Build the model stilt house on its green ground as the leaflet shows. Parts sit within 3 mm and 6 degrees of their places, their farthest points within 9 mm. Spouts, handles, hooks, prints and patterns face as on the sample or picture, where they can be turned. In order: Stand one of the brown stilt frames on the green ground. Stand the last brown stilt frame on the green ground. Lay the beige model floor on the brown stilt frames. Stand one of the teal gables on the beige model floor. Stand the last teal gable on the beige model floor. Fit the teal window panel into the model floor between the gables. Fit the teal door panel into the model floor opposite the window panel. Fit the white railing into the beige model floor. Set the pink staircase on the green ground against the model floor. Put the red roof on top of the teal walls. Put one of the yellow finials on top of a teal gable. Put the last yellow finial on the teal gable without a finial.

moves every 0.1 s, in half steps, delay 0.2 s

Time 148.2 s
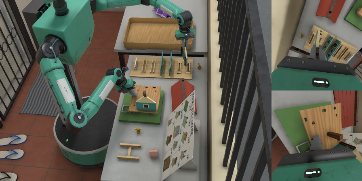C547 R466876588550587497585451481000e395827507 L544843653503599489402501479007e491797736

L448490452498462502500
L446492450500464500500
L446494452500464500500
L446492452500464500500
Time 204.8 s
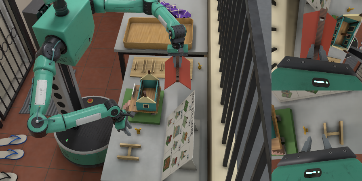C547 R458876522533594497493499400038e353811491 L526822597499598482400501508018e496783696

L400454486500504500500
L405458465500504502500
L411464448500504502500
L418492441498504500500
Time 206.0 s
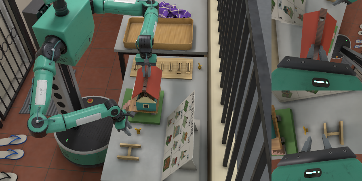C547 R458876522533594497493499400038e353811491 L486830582497598482401500515018e494789684

hold
hold
hold
L499496506492502501500
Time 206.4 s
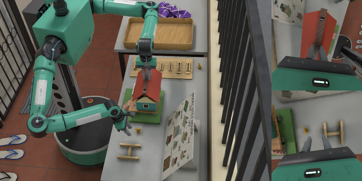C547 R458876522533594497493499400038e353811491 L485833582498598482401500515018e494790685

L499498508488502501500
L499502508490502501500
L499506506494500501500
L498508502
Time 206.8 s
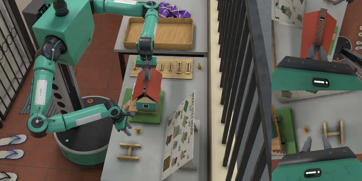C547 R458876522533594497493499400038e353811491 L486834583496597477401500516018e495792688

L498508502
L498506500
L498504500
L498502500500500500500
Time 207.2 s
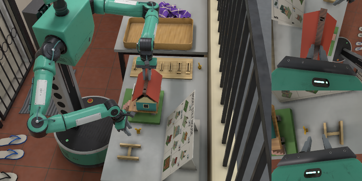C547 R458876522533594497493499400038e353811491 L485836583496597476401500516018e495793689

L498500502502500500500
L498502502504502500500
L498502502506502499500
L498502502506500499500
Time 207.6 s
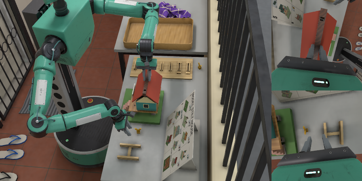C547 R458876522533594497493499400038e353811491 L485837583496597477401500516018e495794688

L500502502506500499500
hold
hold
hold
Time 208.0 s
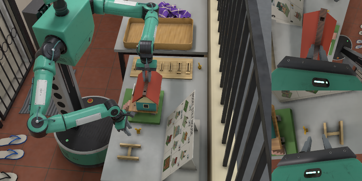C547 R458876522533594497493499400038e353811491 L485838582496598482401499516018e494793686

L498502502
L498510502
L498514502
L498514504
L498514504
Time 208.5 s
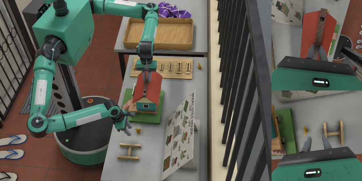C547 R458876522533594497493499400038e353811491 L485840582497598482401500516018e494794686

L498514502
L498510502
L498508502
hold
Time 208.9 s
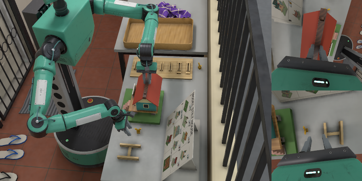C547 R458876522533594497493499400038e353811491 L485843582497598481401500516018e494796686

hold
L498500502498500500515
hold
hold
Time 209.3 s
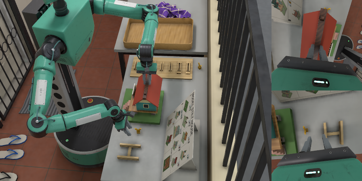C547 R458876522533594497493499400038e353811491 L485844582497598482401500516019e494796686

L498496504500500500500
hold
L498498502
hold
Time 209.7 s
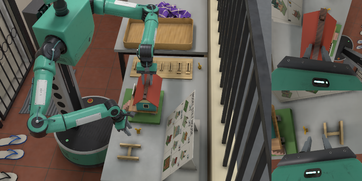C547 R458876522533594497493499400038e353811491 L485844583497598481401500516033e494796686

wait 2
R504498520 L500476504
R513498539 L503452506
R518502552e537522508 L519442520498498500500
R519508558e544524511 L535450540498496500505
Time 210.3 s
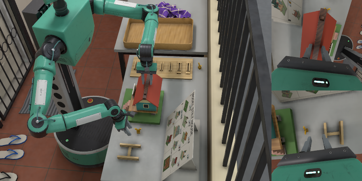C547 R459876525533594497493499400038e356813492 L486841583497598481401500516033e494794686

R516518550 L554476560498492500500
R511526537 L567506570496488500500
R504526518 L571528574494486501500
R501520506 L569534574494484501500
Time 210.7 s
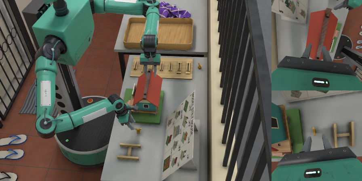C547 R463880535533594497493499400038e363818494 L495833592498598480401500511038e496792698

R498512500 L567536574494484501500
L567536572494486499500
L569538572494486499500
L571536574494486499500
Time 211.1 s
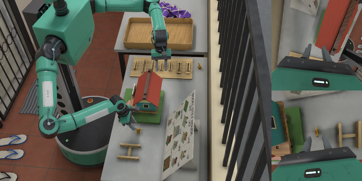C547 R464884536533594497493499400038e363819495 L511841607499597475400499500038e495797715

L571536574494484499500
L569536574494484499500
L567536572496486498500
L569536572496486498500
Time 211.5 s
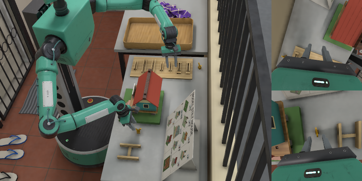C547 R464884536533594497493499400038e363819495 L527849623503595470401500489038e492801728

L569538572494484499500
L569536572494484499500
L569536574496484497500
L571534572496486497500
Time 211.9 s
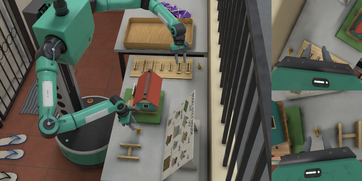C547 R464884536533594497493499400038e363819495 L543858638507594467403499477038e489805737

L569536572494486497500
L569538570494486497500
L565542571496486498500
L560544563498490498500
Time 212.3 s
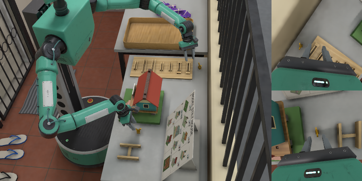C547 R464884536533594497493499400038e363819495 L559866654512592464406500467038e487808741

L544548547498494498500
L528548529
L512538515
L501528506
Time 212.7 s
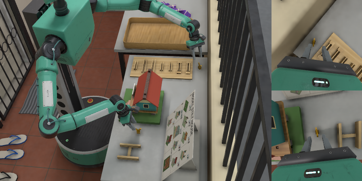C547 R464884536533594497493499400038e363819495 L571877665515592463408499461038e486813738

L498514500
hold
hold
hold
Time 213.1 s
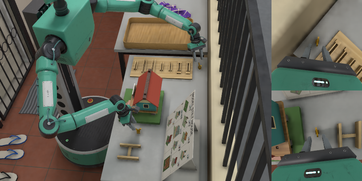C547 R464884536533594497493499400038e363819495 L572882667515591463408499461038e486814737

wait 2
L496496498
R498500500
hold
R498498500
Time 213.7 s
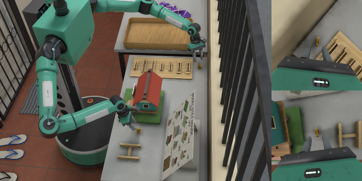C547 R464884536533594497493499400038e363819495 L572882666515592463408499461038e486814737

hold
R500500500
R506518499
R512536499500498500500
R516546500
R518546500500498500500
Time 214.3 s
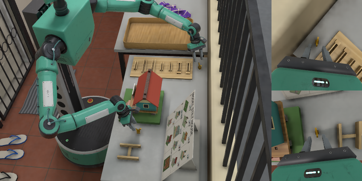C547 R465887536533594497493499400038e364821496 L572882666515592463408499461038e486814737

R512538501
R506524499
R502510500
hold
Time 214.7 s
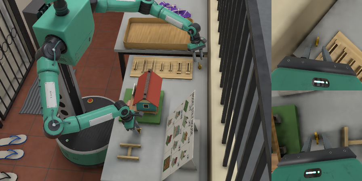C547 R468896536533594498495499400038e367825498 L572882666515592463408499461038e486814737

hold
R498498500500500500462
hold
hold
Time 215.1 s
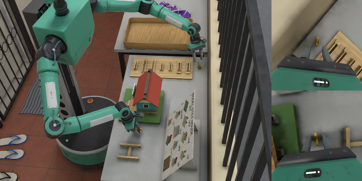C547 R468897536533594497495499400038e367826498 L572882666515592463408499461038e486814737

hold
hold
hold
R500484502
R500468502
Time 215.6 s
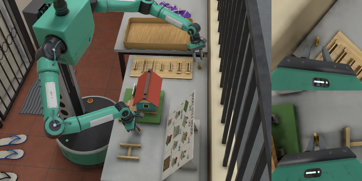C547 R468897536533594497495499400015e367826498 L572882666515592463408499461038e486814737

R498450500
R496436500500502500500
R498418502
R500406504500502500500
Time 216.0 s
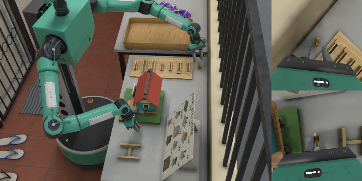C547 R468887536533594497494499400015e367822496 L572882666515592463408499461038e486814737

R503400508500504500500e517468490
R503398512500504500500e523466491
R504398516500504500500
R506398517500504500500
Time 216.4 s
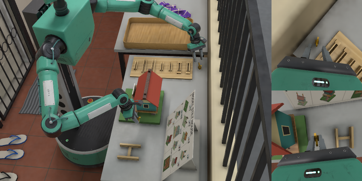C547 R469866537533594496492499400015e369815494 L572882666515592463408499461038e486814737

R511398523500504500500
R514404533500504500500
R522414548500504500500
R529422559500504500500
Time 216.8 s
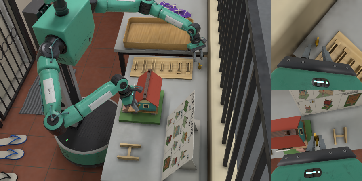C547 R472844542533594495488499401015e377810494 L572882666515592463408499461038e486814737

R532438567
R532456567500502500500
R527486555500502500500
R517510538
